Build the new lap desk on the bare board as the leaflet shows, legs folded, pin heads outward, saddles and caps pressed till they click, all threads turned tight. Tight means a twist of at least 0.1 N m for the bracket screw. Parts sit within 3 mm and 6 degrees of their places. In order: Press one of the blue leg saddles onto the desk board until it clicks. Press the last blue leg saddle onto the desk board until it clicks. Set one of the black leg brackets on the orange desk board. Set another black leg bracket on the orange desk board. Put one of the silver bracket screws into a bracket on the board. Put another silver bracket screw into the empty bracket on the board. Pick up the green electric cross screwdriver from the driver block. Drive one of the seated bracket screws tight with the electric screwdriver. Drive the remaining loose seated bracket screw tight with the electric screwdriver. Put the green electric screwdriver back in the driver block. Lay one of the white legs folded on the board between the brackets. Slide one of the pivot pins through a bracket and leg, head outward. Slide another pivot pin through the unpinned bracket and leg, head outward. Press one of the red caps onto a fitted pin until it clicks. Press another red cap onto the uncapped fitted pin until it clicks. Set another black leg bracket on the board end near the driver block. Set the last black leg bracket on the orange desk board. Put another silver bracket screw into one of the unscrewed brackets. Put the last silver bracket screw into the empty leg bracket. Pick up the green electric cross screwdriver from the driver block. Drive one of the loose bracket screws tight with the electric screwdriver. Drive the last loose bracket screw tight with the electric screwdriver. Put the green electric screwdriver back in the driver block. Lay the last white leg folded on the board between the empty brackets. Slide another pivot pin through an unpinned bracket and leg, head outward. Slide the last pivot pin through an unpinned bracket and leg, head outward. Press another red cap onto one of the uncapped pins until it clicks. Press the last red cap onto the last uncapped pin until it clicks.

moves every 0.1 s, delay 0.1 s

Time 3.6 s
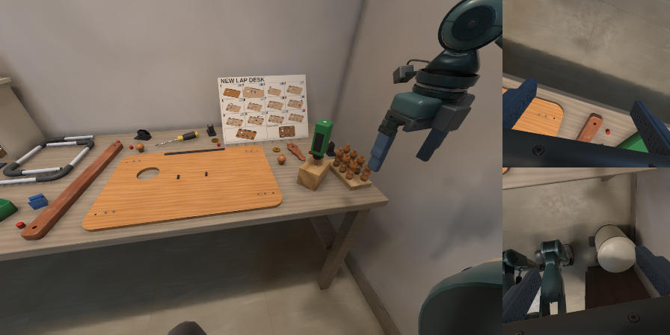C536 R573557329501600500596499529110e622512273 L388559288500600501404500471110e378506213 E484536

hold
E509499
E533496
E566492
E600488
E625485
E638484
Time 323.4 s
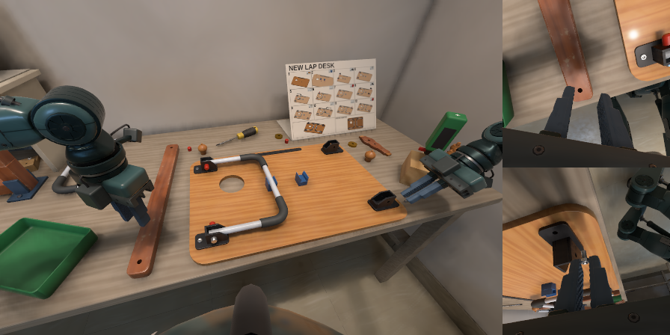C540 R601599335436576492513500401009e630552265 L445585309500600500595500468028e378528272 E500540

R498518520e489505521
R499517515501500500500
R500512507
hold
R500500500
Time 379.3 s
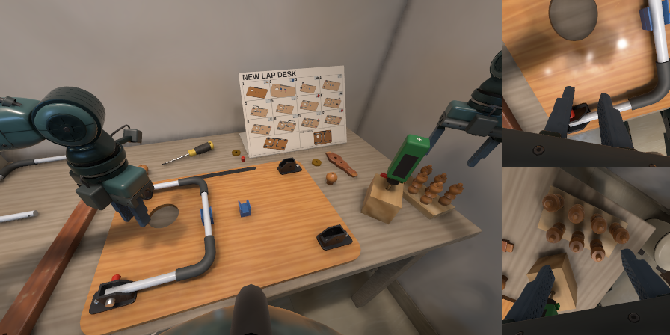C540 R625577348500600500584500445079e624540276 L445585309500600500595500468028e378528272 E500540

R500487500e500486500 L500487500e500486500
R500480500e500480500 L500480500e500480500
R500475500e500478501 L500475500e500478500
R500474500e499477501 L500474500e500477500
R500475500e500477500 L500475500e500477500
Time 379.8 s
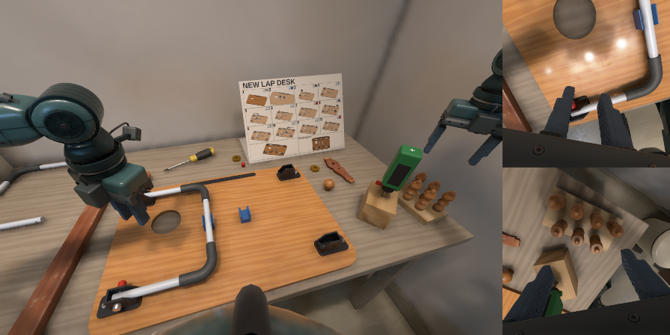C540 R625576348500600500584500445079e624541276 L445584309499600500595501468028e378529272 E500540

R500478500e500477500 L500477500e500477500
R500477500e500477500 L500477500e500477500
R500478500e500477500 L500478500e500477500
R500477500e500477500 L500478500e500477500
R500478500e500477500 L500478500e500477500
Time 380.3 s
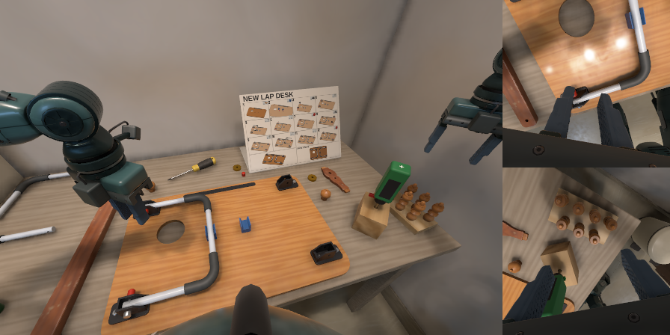C540 R625576348500600500584500445079e624540276 L445584309500600500595500468028e378529272 E500540

R500477500e500477500 L500478500e500477500
R500478500e500478500 L500478500e500478500
R500479500e500479500 L500479500e500479500
R500483500e500480499 L500483500e500480500
R500490500e501485499 L500490500e500485501
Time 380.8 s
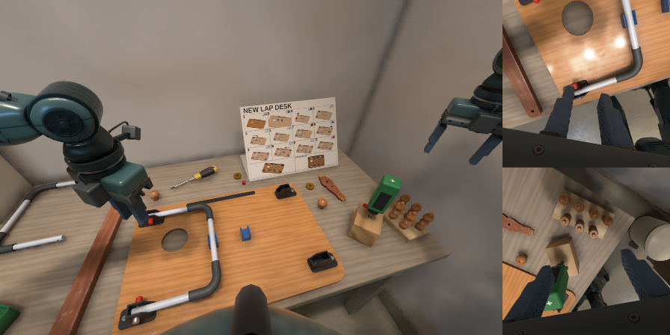C540 R625576348500600500584500445079e624540276 L445584309500600500595500468028e378528272 E500540

L500496500
R500500500
L500500500
hold
hold
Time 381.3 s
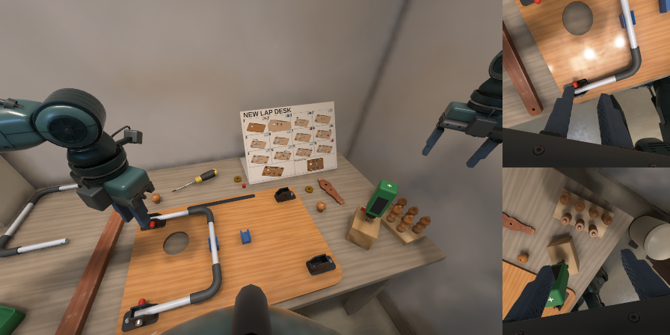C540 R625578348500600500584500445079e624540276 L445586309500600500595500468028e378528272 E500540

R478505495
R456511491
R445514488
R445516488
R449522489
